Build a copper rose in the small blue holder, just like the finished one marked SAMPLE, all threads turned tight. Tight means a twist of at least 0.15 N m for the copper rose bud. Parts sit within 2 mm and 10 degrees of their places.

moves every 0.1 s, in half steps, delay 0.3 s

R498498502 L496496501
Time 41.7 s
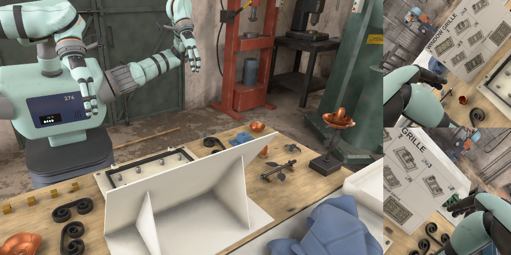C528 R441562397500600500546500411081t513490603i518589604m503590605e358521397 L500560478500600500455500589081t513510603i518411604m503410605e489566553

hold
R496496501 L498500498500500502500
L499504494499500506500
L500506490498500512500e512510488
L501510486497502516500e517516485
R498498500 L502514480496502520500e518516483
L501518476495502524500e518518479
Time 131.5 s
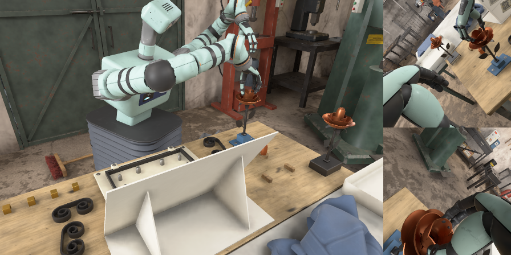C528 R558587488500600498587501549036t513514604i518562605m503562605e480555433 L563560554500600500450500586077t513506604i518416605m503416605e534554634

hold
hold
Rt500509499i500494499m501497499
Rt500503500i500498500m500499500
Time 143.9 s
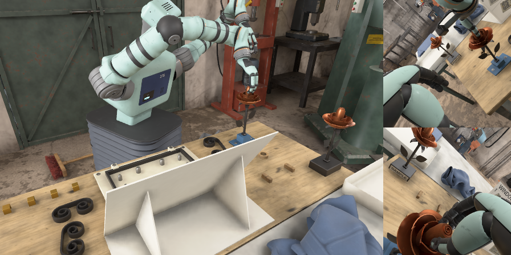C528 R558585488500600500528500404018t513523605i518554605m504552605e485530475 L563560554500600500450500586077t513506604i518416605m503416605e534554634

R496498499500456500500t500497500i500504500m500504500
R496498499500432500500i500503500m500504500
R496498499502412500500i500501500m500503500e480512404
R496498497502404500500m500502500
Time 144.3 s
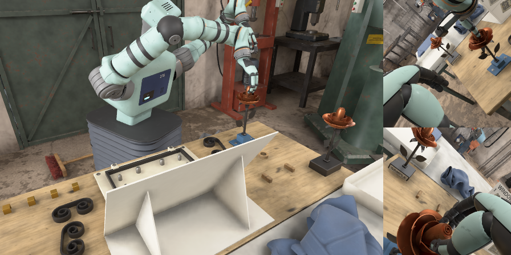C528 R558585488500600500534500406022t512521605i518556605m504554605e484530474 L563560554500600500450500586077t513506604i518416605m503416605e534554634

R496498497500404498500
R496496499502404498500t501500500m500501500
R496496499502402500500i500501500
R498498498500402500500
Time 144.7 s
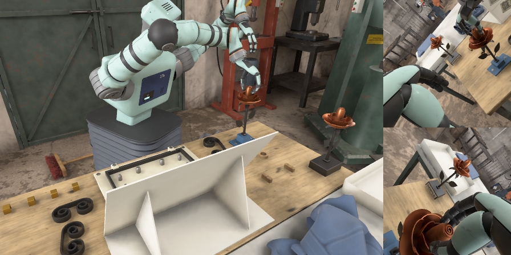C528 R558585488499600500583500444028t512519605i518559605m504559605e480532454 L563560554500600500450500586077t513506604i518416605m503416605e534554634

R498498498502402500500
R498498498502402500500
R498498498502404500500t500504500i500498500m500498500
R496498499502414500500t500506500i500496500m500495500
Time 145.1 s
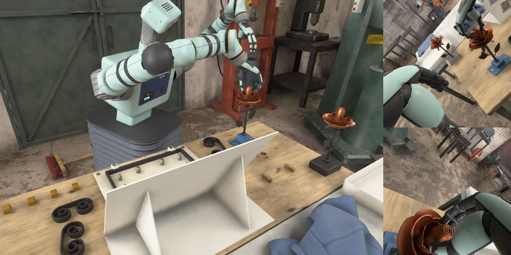C528 R558584488500600499599500515028t513519605i518559605m504559605e478546436 L563560554500600500450500586077t513506604i518416605m503416605e533554634

R496500501502428500500
R498498502502450500500t500505500i500496500m500495500
R498498500500474500500t500499500i500496500m500495500
R496498499500494500500i500501500m500498500
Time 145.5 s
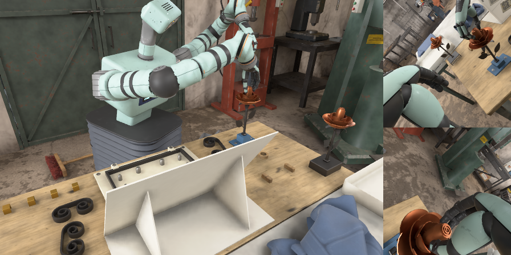C528 R558584488500600499565501576024t513521605i518558605m504558605e483561435 L563560553500600500450500586077t513506604i518416605m503416605e533554634

R496498499500508500500t500507498i500498499m500500499
R496498499500526500500t500514496i500496498m500500499
R496496501500544500500t501515496i500493498m500499499
R496496499500568500500m500497499
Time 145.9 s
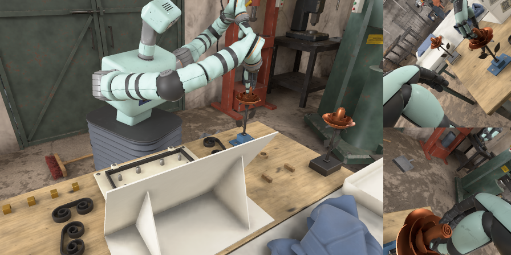C528 R558585488500600500545500590020t513521605i518555605m504553605e487564438 L563560554500600500450500586077t513506604i518416605m503416605e533554634

R496496499500588500500i499491498m500495499
R496496501500596500500e471426502
R496496501500598500500
R496496499498598500500
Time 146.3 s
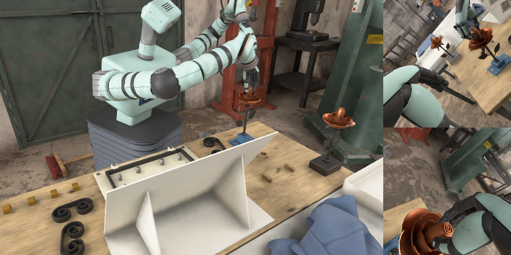C528 R558585488500600500572500569017t512526604i518556605m504554605e482560434 L563560553500600500450500586077t513506604i518416605m503416605e533554634

R498496500498598500500
R498496500500598500500
R498496500498598500500
R498496500498598500500
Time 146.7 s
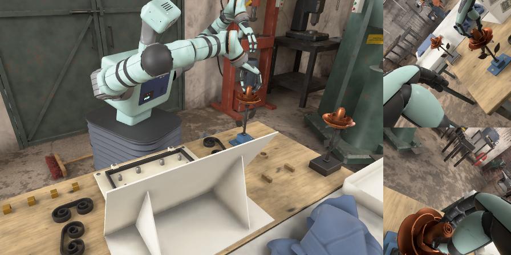C528 R558585488499600500600501502017t512525604i518555605m503553605e478542439 L563560554500600500450500586077t513506604i518416605m503416605e533554634

R498496502498596500500t503513496m500497498
R496496501498586502500
R496496501498572502500t502510498i500494499m500498499
R496496501498550500500t501503499i500498499m500499500
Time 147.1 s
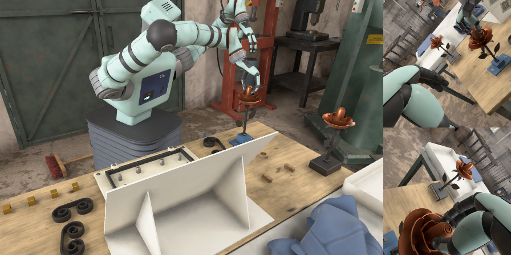C528 R558585488500600501574501433017t512525604i518555605m503553605e480530458 L563560554500600500450500586077t513506604i518416605m503416605e533554634

R496496501498528500500t500499500i500501500m500500501
Rt500499500m500501500
R496496499500502500500t500498500i500502500m500502500
Rt500498500i500502500m500503500
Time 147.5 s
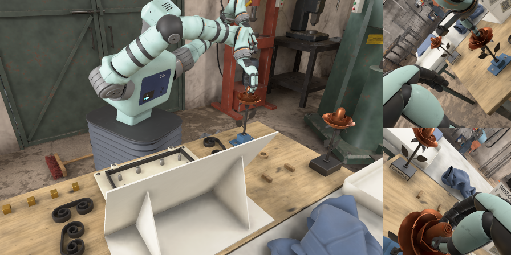C528 R558585488500600500528500404017t512525604i518556605m503554605e484529476 L563560554500600500450500586077t513506604i518416605m503416605e534554634

Rt500497500i500503500m500504500
Ri500502500
R496498499500496500500t501498500i500501500m500503500
R496498499500490500500t501498500
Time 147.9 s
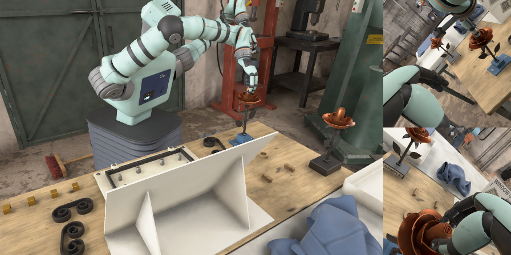C528 R558585488500600500523500403022t512522604i518558605m503556605e485530478 L563560554500600500450500586077t513506604i518416605m503416605e534554634

R496498499500476500500
R496498499500460500500
R496496499502438500500
R496496497502416500500
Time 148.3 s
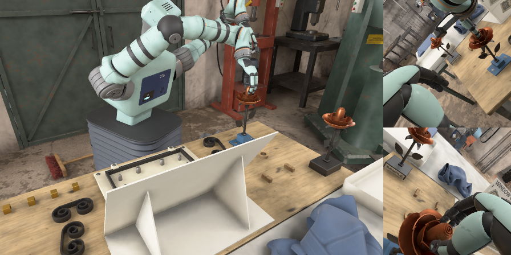C528 R558585488500600500527500404027t512520604i518560605m503559605e485529477 L563560554500600500450500586077t513506604i518416605m503416605e534554634

R496498497500406500500
R496496499500404498500
R498496500502402498500
R498498500502402500500
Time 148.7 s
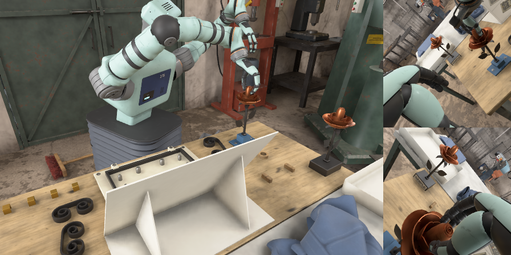C528 R558585488499600500568500426028t513519604i518560605m503560605e481529462 L563560554500600500450500586077t513506604i518416605m503416605e534554634

R496498497502402500500
R496498497502402500500
R498498498502404500500
R498498498502404500500t500502500i500499500m500498500
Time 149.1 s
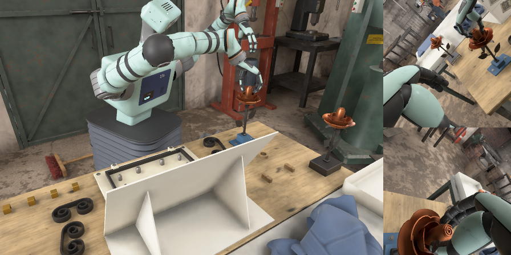C528 R558585489500600499600500492028t513519604i518560605m503560605e478541440 L563560554500600500450500586077t513506604i518416605m503416605e533554634

R498500500502410500500t500505500i500496500m500495500
R498500502502422498500t500505500m500495500
R496498499502446498500t500505500i500496500m500495500
R496498499500470500500t500499500i500496500m500494500
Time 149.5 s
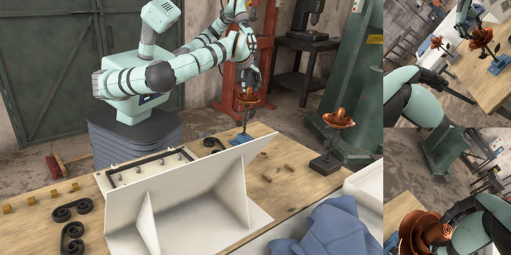C528 R558584488500600499578501562028t513519604i518559605m503560605e481557433 L563560554500600500450500586077t513506604i518416605m503416605e533554634

Ri500501500
R496496501500506500500i500501500m500494500
R496496499500524500500t500504499i500498499m500499499
R496498499500540500500t501510498i500495499m500499499e481480482
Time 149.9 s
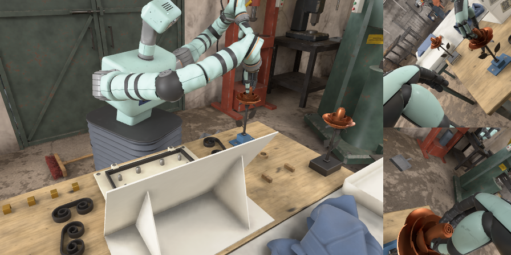C528 R558585488500600500545500589020t513523605i518556605m503554606e486564438 L563560554500600500450500586077t513506604i518416605m503416605e533554634

R496498499500564500500
R496496499500586500500i500496499m501498499
R496496501500594500500t501509498i499494499m501497499
R496496501500596500500t502510497i499493498m501496498
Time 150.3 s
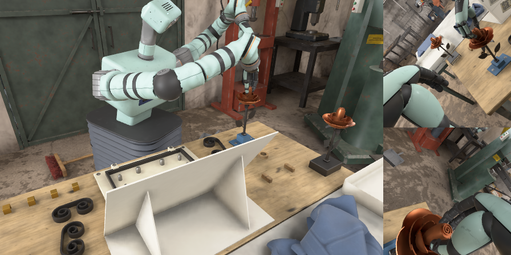C528 R558585488500600500559500581018t512522604i518555605m503552606e484561435 L563560554500600500450500586077t513506604i518416605m503416605e533554634

R498496500500598500500t502511497i499493498
R498496502500598500500t502513497i499492498m500495498
R498496502500598500500t502514496
R498496502498598500500
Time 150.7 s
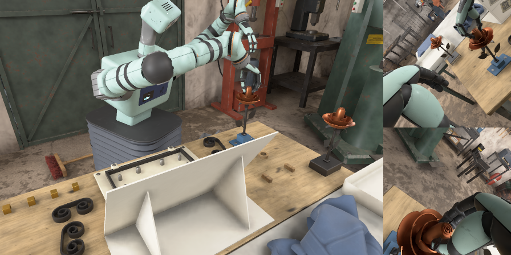C528 R558585488499600500597501524017t512523604i518554605m504552605e478547435 L563560554500600500450500586077t513506604i518416605m503416605e533554634

R496496499498598500500t503513496
R496496499498598500500
R498496502498588502500
R498496502498576502500t502511497m500496499
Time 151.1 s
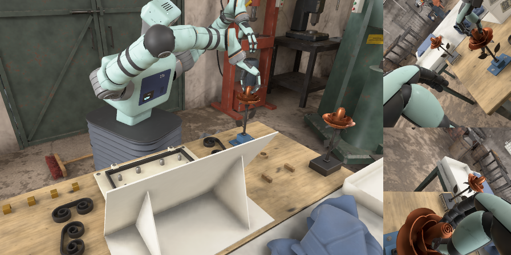C528 R558585488499600501587501451017t512524604i517554605m503552605e479532452 L563560554500600500450500586077t513506604i518416605m503416605e533554634

R496496501498554500500t500505499i500497499m500499499
R495496503498530500500t499500500i500501500m500501500
R496496501t500499500m500501500
R496496499500496500500t500498500i500502500m500502500
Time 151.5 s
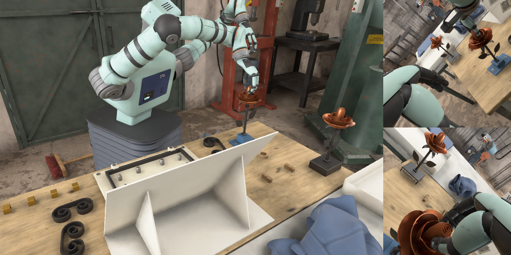C528 R558585488500600501537501407017t513524604i517555605m503551605e483529473 L563560554500600500450500586077t513506604i518416605m503416605e534554634

R496496499500478500500t501498500i500502500m500502500
R496498499500460500500t501496500i500504500m500504500
R496498499500436500500t500497500
R496498499500416500500t500499500i500502500m500503500
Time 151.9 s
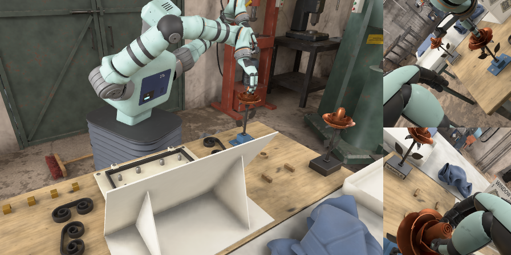C528 R558585488500600500526500404020t512522604i517556605m503553606e484529477 L563560554500600500450500586077t513506604i518416605m503416605e534554634

R496498497500406500500
R498496498502402500500m500502500
R498496500502402500500
R496498499502402498500
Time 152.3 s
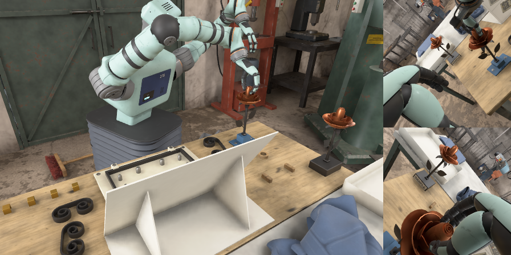C528 R558585488500600499567500426027t513519604i517560605m503557606e481529462 L563560554500600500450500586077t513506604i518416605m503416605e534554634

R496498499502402498500
R498498498502404500500t500499500
R499498496502404500500
R498498498502404500500t500502500i500498500m500498500
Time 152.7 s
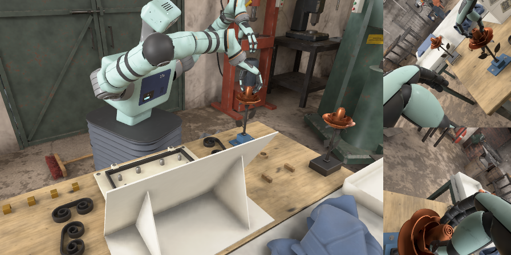C528 R558585489500600499600500493027t513520604i517560605m503559606e478541440 L563560554500600500450500586077t513506604i518416605m503416605e533554634

R498498500502412500500t500505500i500494500m500494500
R496500501502422500500
R496500501502444500500t500502500i500494500m500494500
R496498499500470500500t500499500i500499500m500494500
